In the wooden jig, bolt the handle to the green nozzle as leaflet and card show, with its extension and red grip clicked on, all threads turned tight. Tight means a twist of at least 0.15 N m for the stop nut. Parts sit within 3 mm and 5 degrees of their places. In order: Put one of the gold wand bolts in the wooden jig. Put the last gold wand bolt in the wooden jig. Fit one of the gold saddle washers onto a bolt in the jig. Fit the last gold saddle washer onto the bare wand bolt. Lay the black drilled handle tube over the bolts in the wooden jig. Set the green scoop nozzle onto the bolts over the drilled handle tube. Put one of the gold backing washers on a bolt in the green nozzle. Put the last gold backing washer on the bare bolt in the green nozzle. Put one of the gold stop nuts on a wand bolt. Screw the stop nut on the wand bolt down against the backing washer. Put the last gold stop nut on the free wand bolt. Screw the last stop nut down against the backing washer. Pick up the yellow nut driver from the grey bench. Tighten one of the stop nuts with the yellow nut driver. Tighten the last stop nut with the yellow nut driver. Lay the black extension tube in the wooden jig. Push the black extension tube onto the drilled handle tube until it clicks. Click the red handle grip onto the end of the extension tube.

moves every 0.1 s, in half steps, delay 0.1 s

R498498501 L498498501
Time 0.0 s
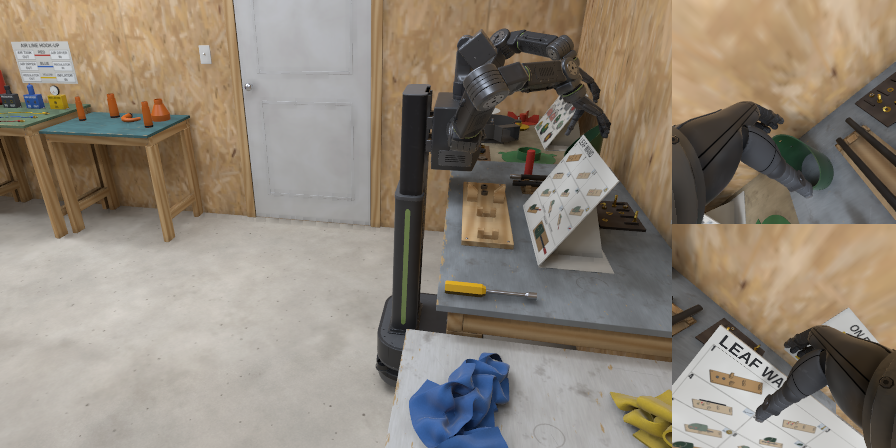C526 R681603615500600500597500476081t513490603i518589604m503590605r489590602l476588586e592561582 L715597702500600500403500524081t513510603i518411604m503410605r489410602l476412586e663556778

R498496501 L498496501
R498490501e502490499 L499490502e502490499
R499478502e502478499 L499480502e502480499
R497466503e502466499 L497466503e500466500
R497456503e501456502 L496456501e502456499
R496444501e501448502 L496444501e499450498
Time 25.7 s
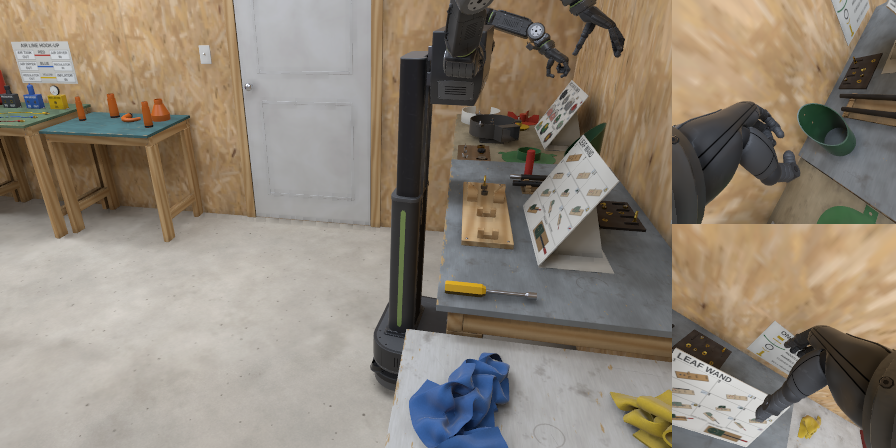C526 R666543594500600500593500462081t513490603i518589604m503590605r489590602l476588586e576502575 L714587750507599492429511570012t515478591i514443592m505464562r491466556l482467550e629527805

B498466430
B498464425
B497463422
B497462420
B497461420
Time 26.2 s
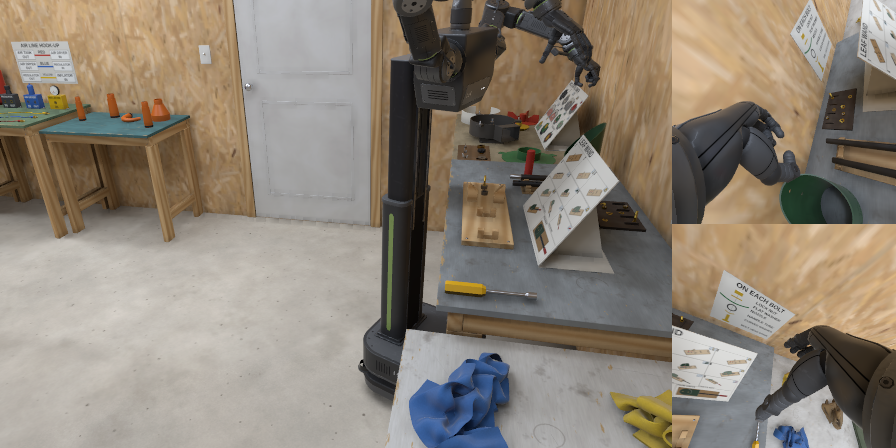C526 R629543560500600500579500439081t513490603i518589604m503590605r489590602l476588586e538501567 L718587697505599491451511586012t515478591i514443592m505464562r491466556l482467550e650527774

B498462421
B498464424
B498466429
B498468435
B498472441
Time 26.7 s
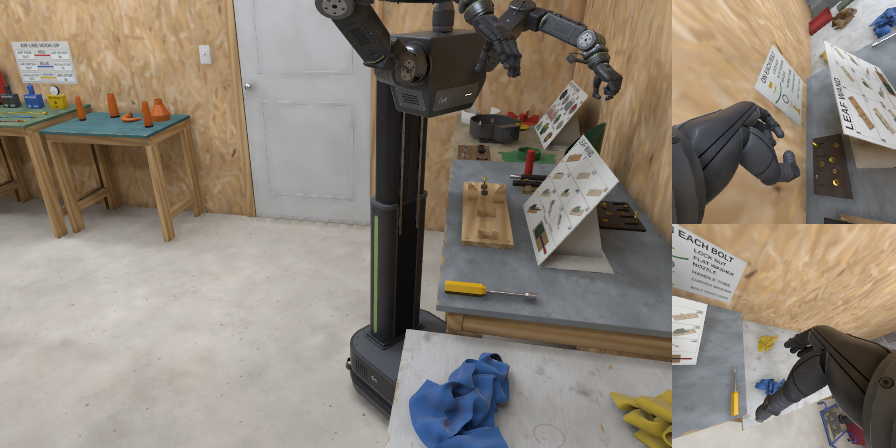C526 R581543537500600500559500419081t513490603i518589604m503590605r489590602l476588586e496501569 L705587644502599490477510597012t515478591i514443592m505464562r491466556l482467550e662527736

B499476449
B499480458
B500484469
B500490479
B500495490
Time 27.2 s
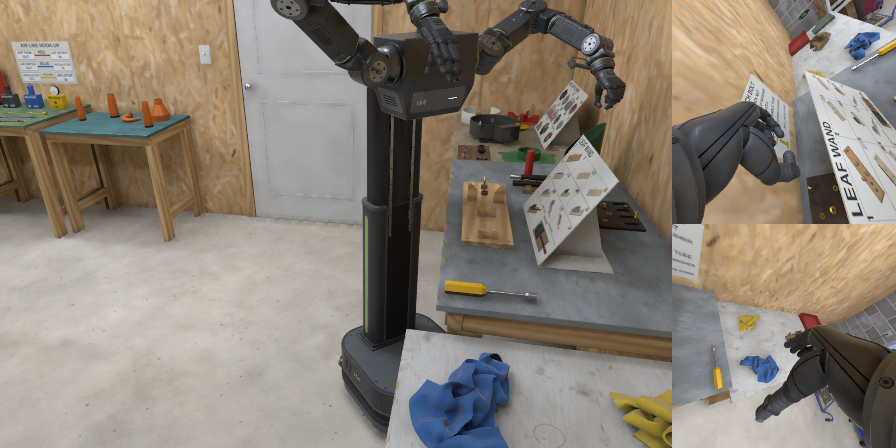C526 R551543530500600500545500411081t513490603i518589604m503590605r489590602l476588586e471501577 L691587616501599490493511599012t515478591i514443592m505464562r491466556l482467550e664527711

hold
hold
hold
hold
hold
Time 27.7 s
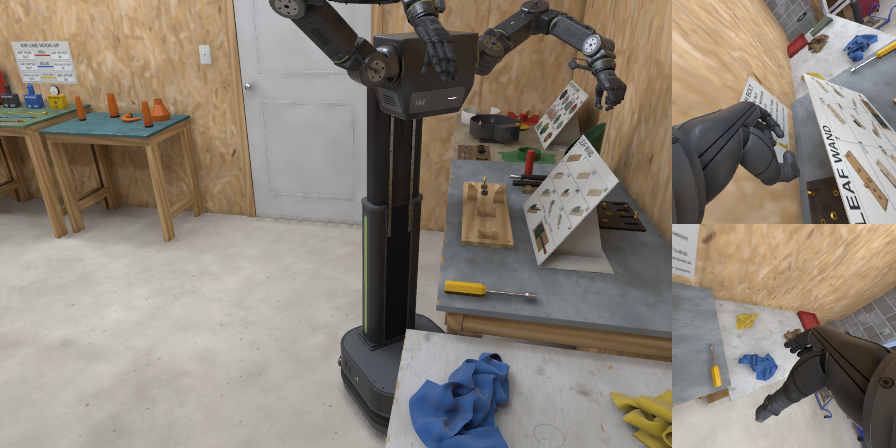C526 R551543531500600500544500410081t513490603i518589604m503590605r489590602l476588586e468501578 L691587615500599489494511599012t515478591i514443592m505464562r491466556l482467550e664527709

hold
E508499
E527495
E555489
E585482
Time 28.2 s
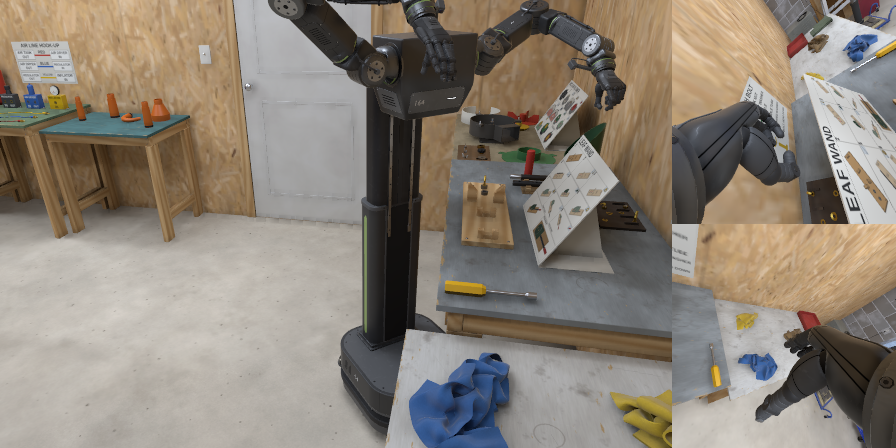C526 R550543530500600500544500410081t513490603i518589604m503590605r489590602l476588586e468501578 L691587614501599489494511599012t515478591i514443592m505464562r491466556l482467550e664527709

E613476
E636471
E653468
E663466
E665466
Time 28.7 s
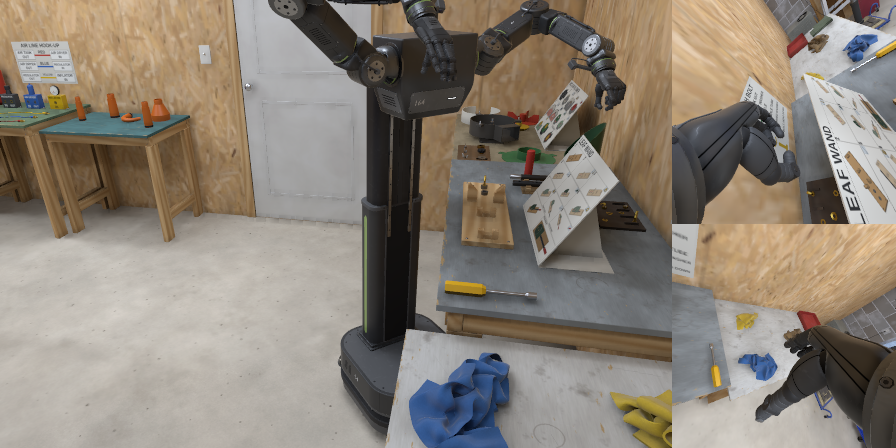C526 R550543530500600500544500410081t513490603i518589604m503590605r489590602l476588586e468501578 L691587614501599489494511599012t515478591i514443592m505464562r491466556l482467550e664527709

E659467
E646470
E625474
E599479
E568486
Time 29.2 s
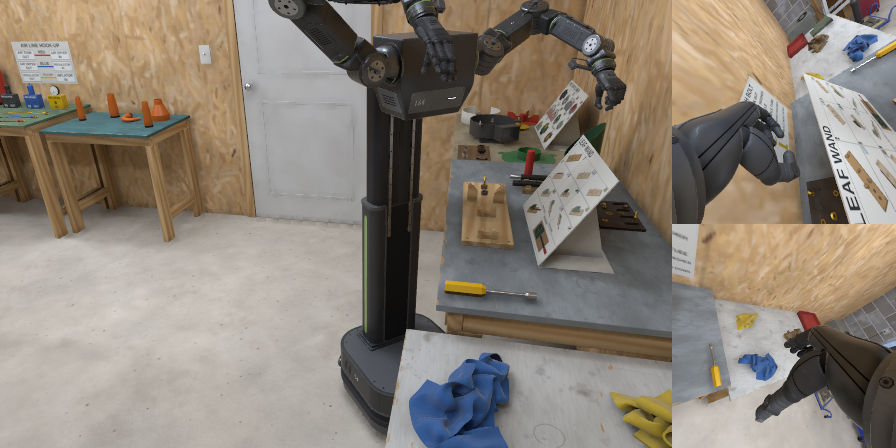C526 R550543530500600500544500410081t513490603i518589604m503590605r489590602l476588586e468501578 L691587614500599489494511599012t515478591i514443592m505464562r491466556l482467550e664527709

hold
hold
hold
hold
hold
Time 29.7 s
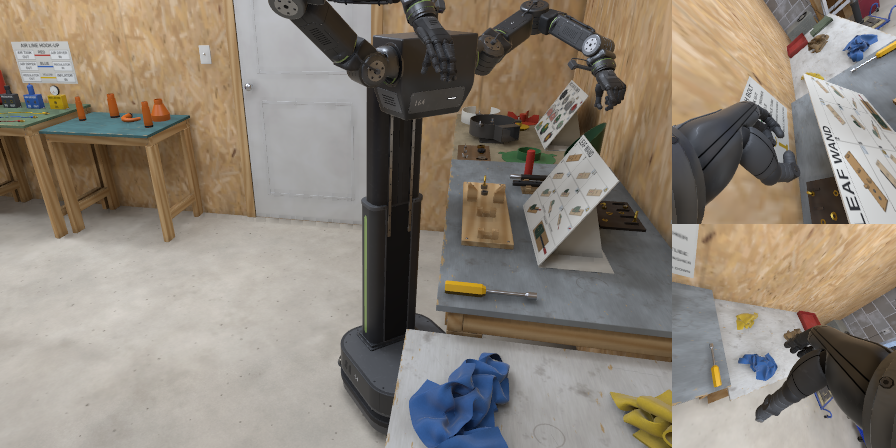C526 R550543530500600500544500410081t513490603i518589604m503590605r489590602l476588586e468501578 L691587614500599489494511599012t515478591i514443592m505464562r491466556l482467550e664527709

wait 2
L504506478508502497500
L512516453516504495500
L523530418523508490500
L533542397525508488500
L550556389525506488500
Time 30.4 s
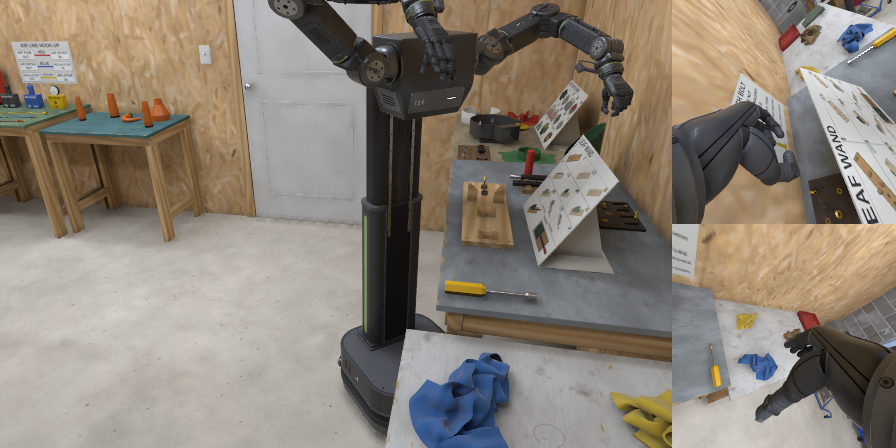C526 R550543531500600500544500410081t513490603i518589604m503590605r489590602l476588586e468501578 L693590606504600499498501600012t515478591i514443592m505464562r491466556l482467550e671530701

L567566400523504488500
L582576449517502490500
L586586500513502493500
L582602537
L570618548
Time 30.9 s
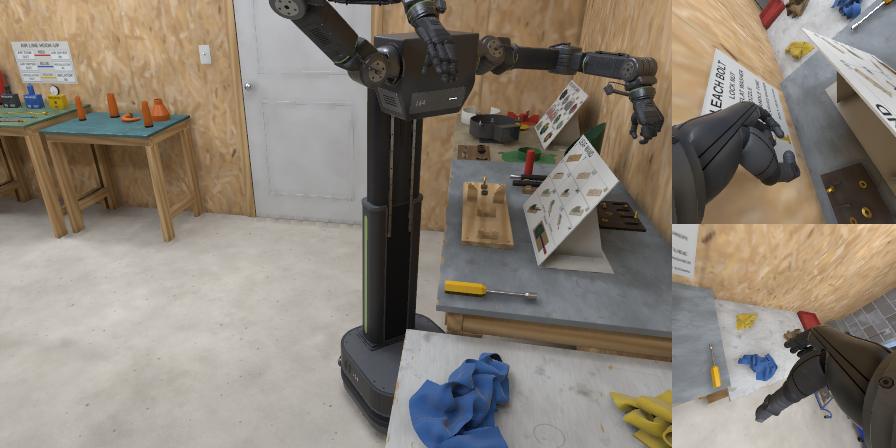C526 R551543530500600500544500410081t513490603i518589604m503590605r489590602l476588586e468501578 L710607593509599514501486599012t515478591i514443592m505464562r491466556l482467550e684559681

L562630545496498498500
L555638537490496501500
L553642533482494504500
L549642534476492506500e487564489
L545636534471492509500
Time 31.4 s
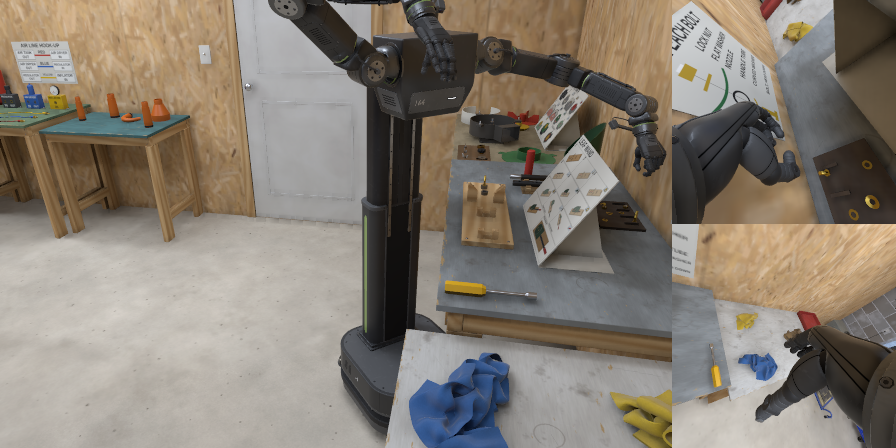C526 R550543530500600500544500410081t513490603i518589604m503590605r489590602l476588586e468501578 L722635601507599508499492600012t515478591i514443592m505464562r491466556l482467550e683567680

L541628533471490509500
L528612524474492506500
L515590515482494504500
L507556507
L502526502
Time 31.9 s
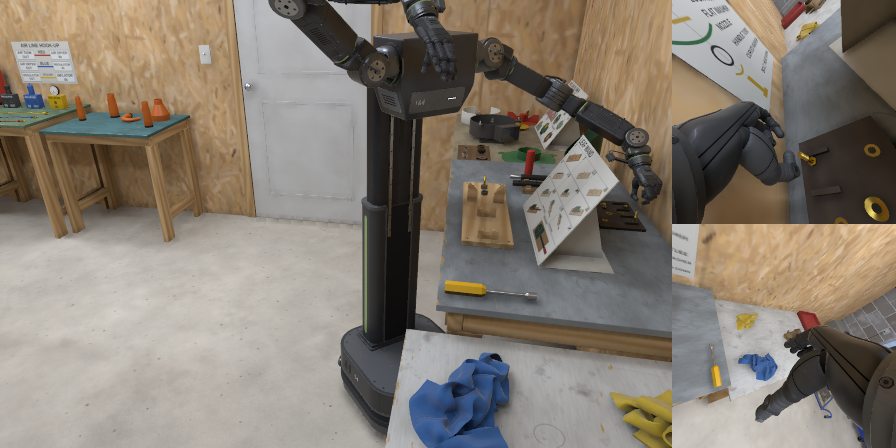C526 R551543530500600500544500410081t513490603i518589604m503590605r489590602l476588586e468501578 L729660605500600490494510599012t515478591i514443592m505464562r491466556l482467550e677586674

hold
hold
L498498502
hold
L496504502
